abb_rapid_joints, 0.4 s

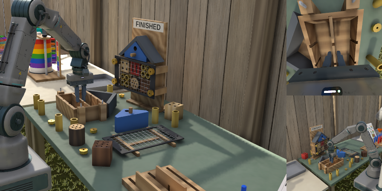R joints -31 20 -2 108 1 52 123, 466 223 70, 0 0 -100, -100 9 0, 18. Torso joints 361. Base. Camera -269 -1219 597, 58 76 -30, 80 -60 3
MoveAbsJ [-30.6,19.5,-2.0,108.2,0.5,52.2,123.5], vmax, fine, tool0;
g_MoveTo 17.7;
Set_torso [361.3];
Set_base [0.0,0.0,0.0];

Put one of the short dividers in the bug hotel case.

MoveAbsJ [-30.1,14.8,-2.4,104.7,0.4,60.3,122.6], vmax, fine, tool0;
